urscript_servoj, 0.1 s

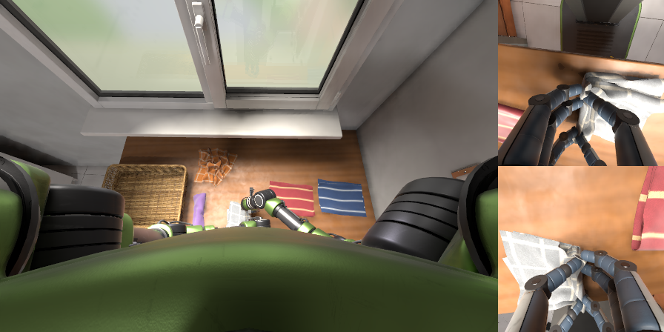R joints -43 -16 81 39 -47 112, 232 -13 40, -6 -7 -100, 0 -100 7, 0, tips 0 -8 144, 12 8 145, -12 5 147. L joints -82 -9 76 -8 -99 -6, 136 -11 41, 7 -13 -99, 1 99 -13, 0, tips 0 12 145, 12 -7 146, -12 -2 147. Torso joints 824. Base. Head 0 69. Camera 87 0 1054, 36 0 -93, 0 -100 0
servoj([-0.7512, -0.2872, 1.4208, 0.6753, -0.8233, 1.9573]) # right
rq_move(255) # right
set_thumb([0.000, -0.008, 0.144]) # right
set_index([0.012, 0.008, 0.145]) # right
set_middle([-0.012, 0.005, 0.147]) # right
servoj([-1.4258, -0.1642, 1.3298, -0.1342, -1.7227, -0.1040]) # left
rq_move(255) # left
set_thumb([0.000, 0.012, 0.145]) # left
set_index([0.012, -0.007, 0.146]) # left
set_middle([-0.012, -0.002, 0.147]) # left
set_torso([0.824])
set_base([0.000, 0.000, 0.0000])
set_head([-0.0007, 1.1997])

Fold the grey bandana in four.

servoj([-0.7236, -0.2904, 1.4005, 0.6954, -0.8181, 1.9107]) # right
set_thumb([0.000, 0.011, 0.134]) # right
set_index([0.012, -0.004, 0.139]) # right
set_middle([-0.012, -0.013, 0.138]) # right
servoj([-1.4302, -0.1291, 1.2737, -0.1320, -1.7099, -0.0978]) # left
set_thumb([0.000, -0.010, 0.135]) # left
set_index([0.012, 0.008, 0.139]) # left
set_middle([-0.012, 0.015, 0.138]) # left
set_base([0.000, 0.000, 0.0002])
